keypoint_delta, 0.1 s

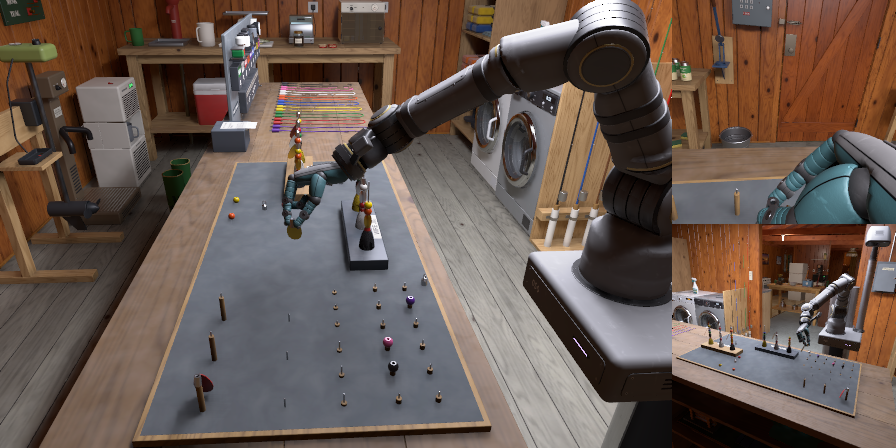R -66 357 694, -31 76 -57, -90 -5 43, 0, tips 14 31 105, 13 49 106, 6 37 58. Base. Camera 535, 0 46 89, 100 0 0

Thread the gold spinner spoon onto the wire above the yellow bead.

R538480547506506505497505508t501504499i501495499m500500501 B500500500
